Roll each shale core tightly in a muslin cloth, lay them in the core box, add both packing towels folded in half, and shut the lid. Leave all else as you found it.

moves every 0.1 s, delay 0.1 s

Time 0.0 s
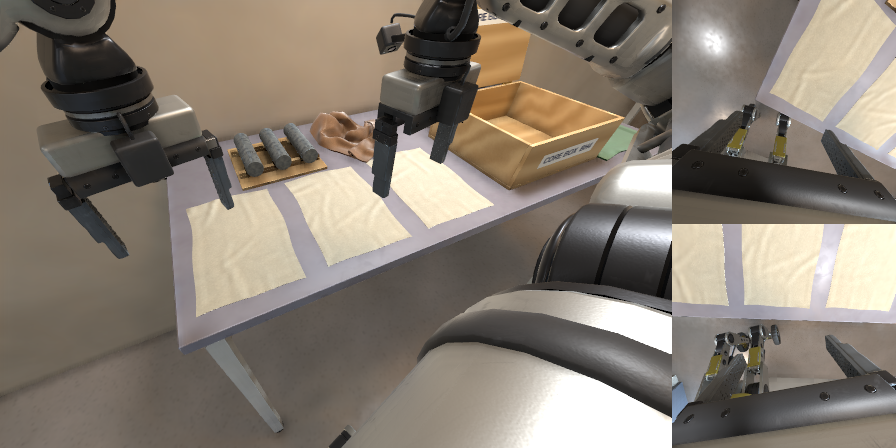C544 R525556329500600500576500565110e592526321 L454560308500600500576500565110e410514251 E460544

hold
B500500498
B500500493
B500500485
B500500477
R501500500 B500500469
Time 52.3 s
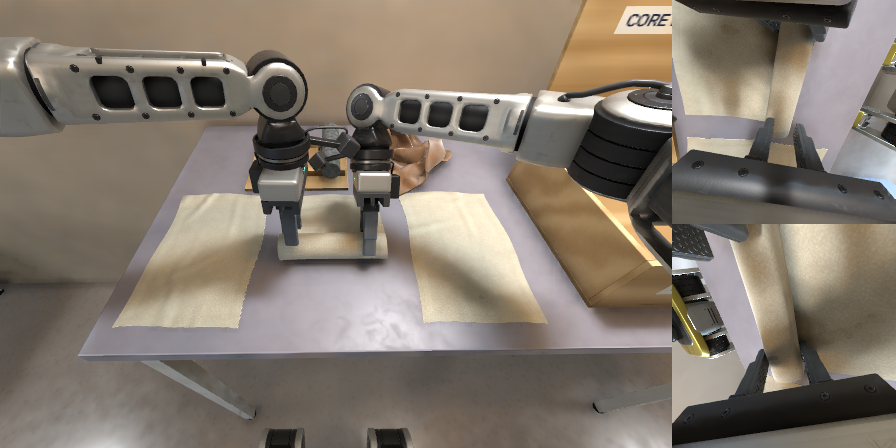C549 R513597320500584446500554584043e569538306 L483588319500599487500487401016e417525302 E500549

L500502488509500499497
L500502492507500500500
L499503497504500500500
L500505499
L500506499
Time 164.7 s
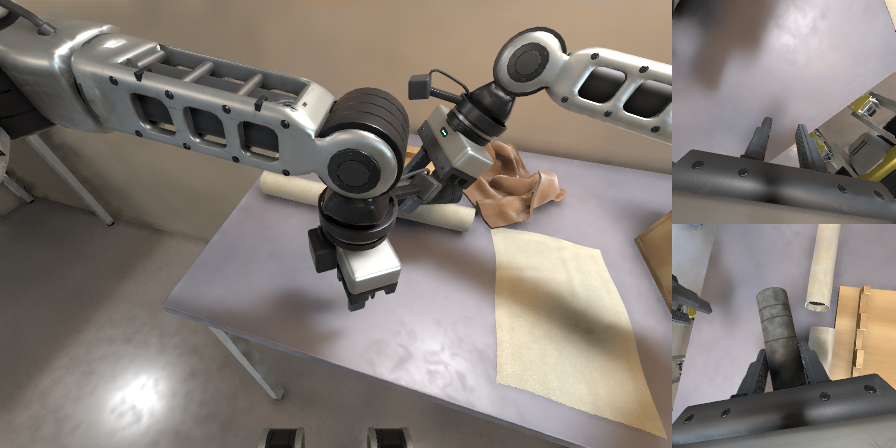C549 R525578330453588496490500600041e607536287 L505585293500600500530500405034e434521306 E500549

R496505490500488500500
R497504492500491500500
R497502495500494500500
hold
R500499499
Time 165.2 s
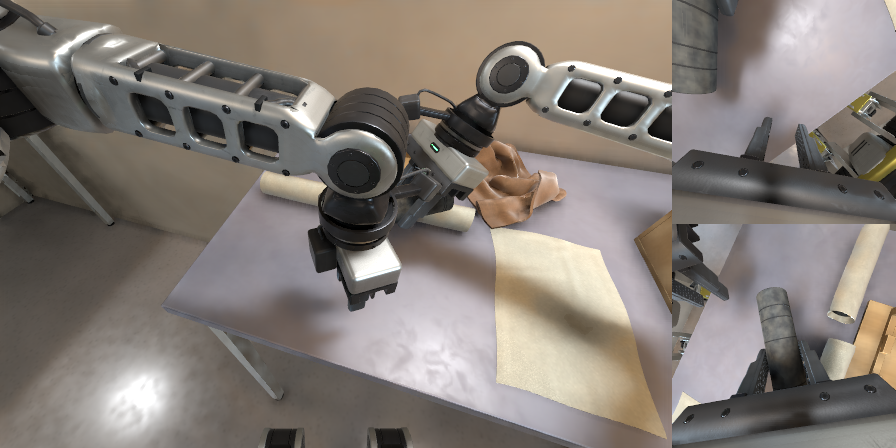C549 R523581325455588486470500595041e605538288 L505585293500600500530500405034e434521306 E500549

R501498500500500500500
hold
R500498500 B500500499
B500500493
B500500482
B500500468
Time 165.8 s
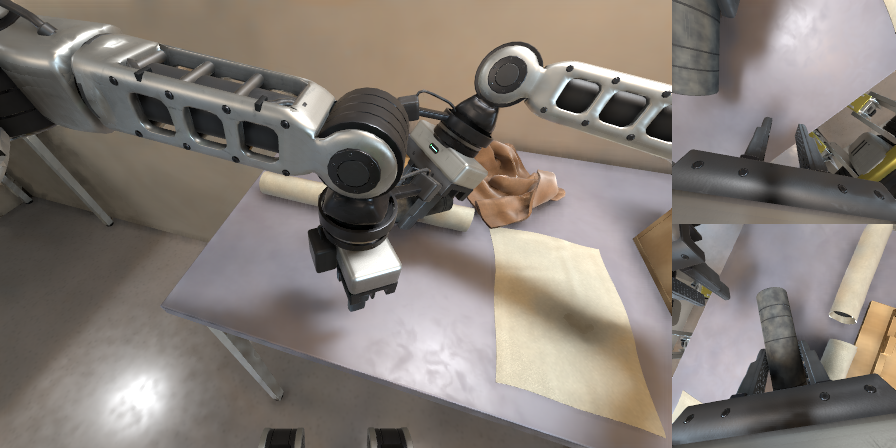C549 R523581325455588486470500595041e605538288 L505585293500600500530500405034e434521306 E500549

B500500455
R502498500 L501500500 B500500445
B500500436
B500500430
R501499499 L500500499500501500500 B500500426
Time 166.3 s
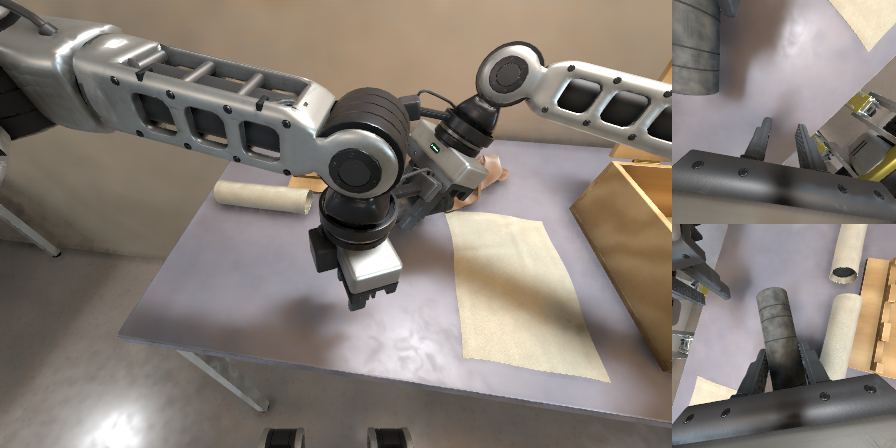C549 R523581325455588486470500595041e605538288 L505585294500600500530500405034e434521306 E500549

B500500424
B500500425
B500500429
B500500435
R499498500 B500500443
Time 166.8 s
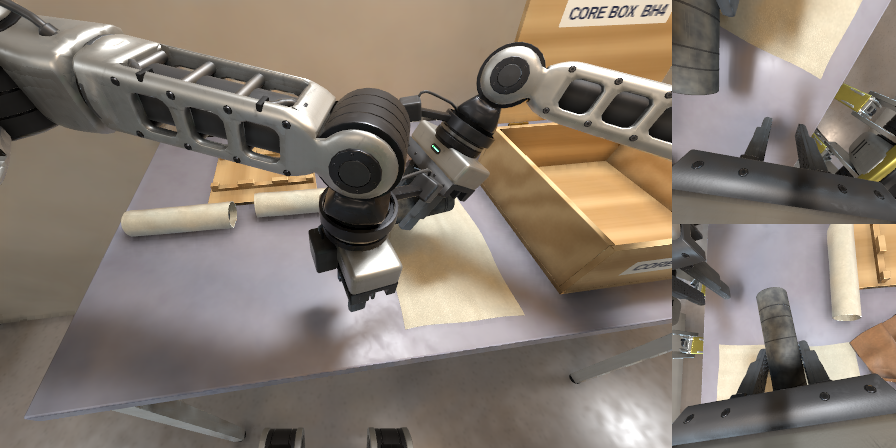C549 R523582325455588486470500595041e605538288 L505585293500600500530500404034e434521306 E500549

B500500453
B500500465
B500500478
B500500491
R499499500 L499499500500499500500
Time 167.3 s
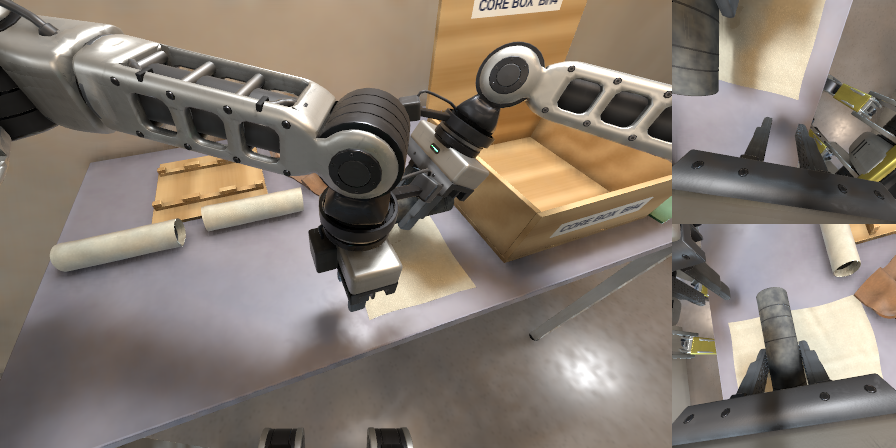C549 R523581325455588486470500595041e605538288 L505585293500600500530500405034e434521306 E500549

hold
hold
R500498500
hold
hold
R500501500
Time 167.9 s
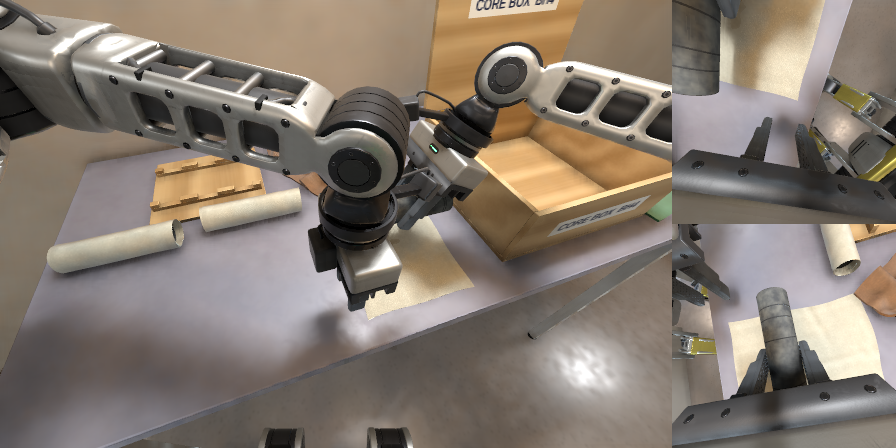C549 R523581325455588486470500595041e605538288 L505584293500600500530500405034e434521306 E500549

R501504500
R501508500
R501510500
R500513499
R500514500
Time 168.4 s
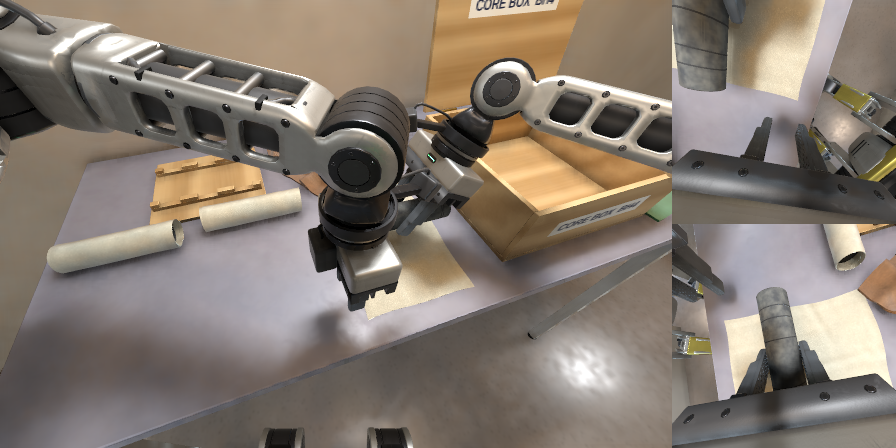C549 R523587325455588486470500595041e605540288 L505584293500600500531500405034e434521306 E500549

R500515500
R500515500
R501514500
R501511500
R500508499
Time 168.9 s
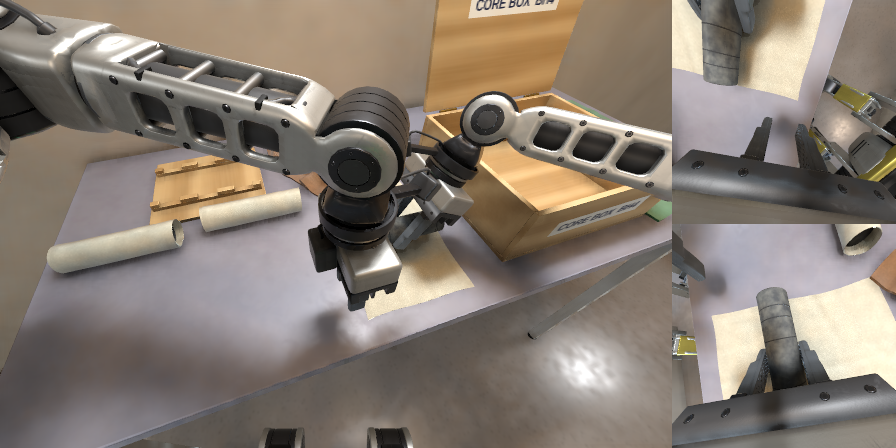C549 R523595325455588486470500595041e605543288 L505584293500600500531500405034e434521306 E500549

R500505499
R500502500
hold
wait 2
R500499500
R500500500
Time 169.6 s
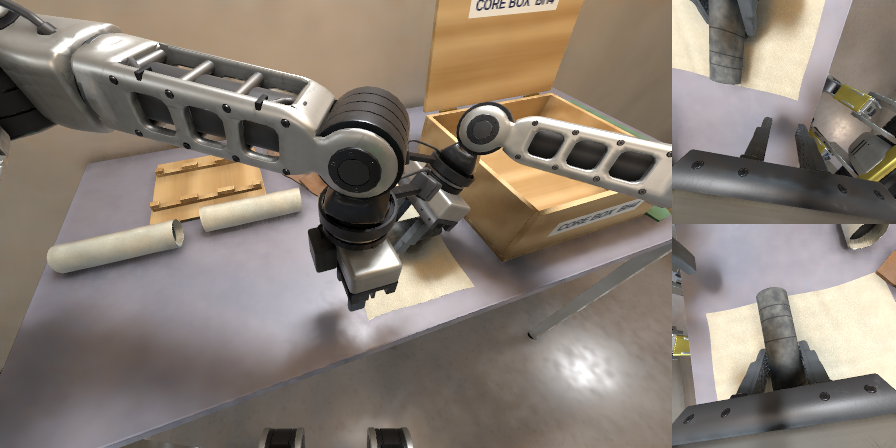C549 R523597325455588486470500595041e604545287 L505584293500600500531500405034e434521306 E500549

R500501500
R500501500
R500502500
R501502500
R501501500
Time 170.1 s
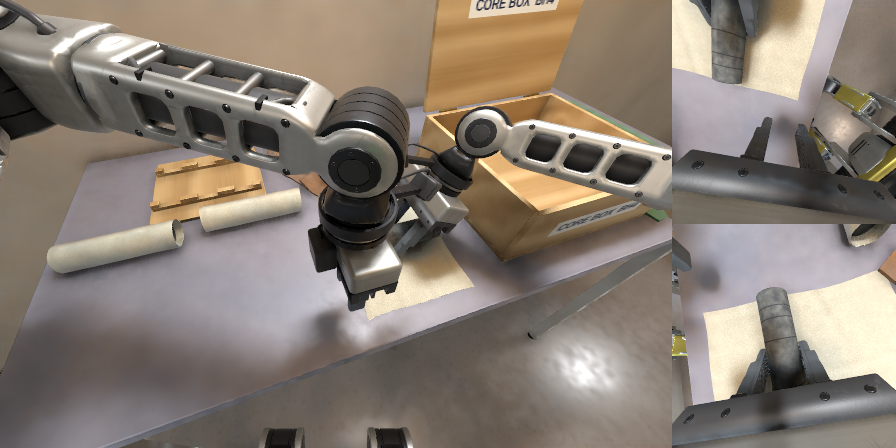C549 R523599325455588486470500595041e604545287 L505584293500600500531500405034e434521306 E500549

R501501500
hold
hold
hold
R500499500
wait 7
R500500500500500500510
hold
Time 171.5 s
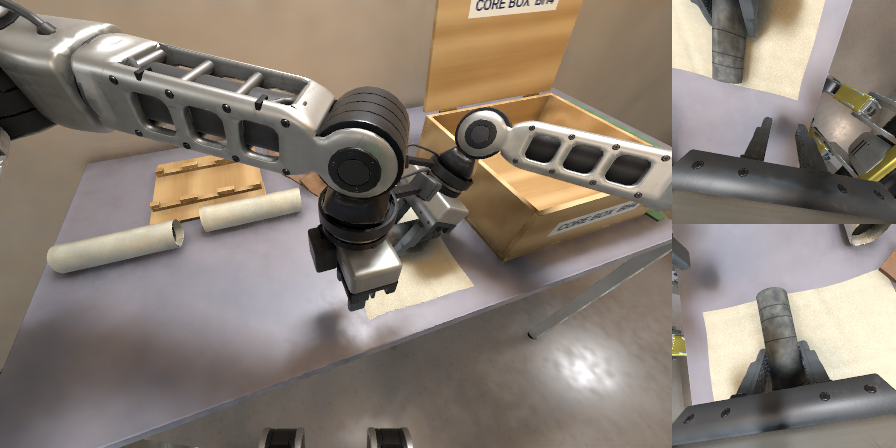C549 R523599325455588486470500595042e604545287 L505584293500600500530500405034e434521306 E500549

R500500500500500500504
hold
hold
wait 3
R500495499
R500489499
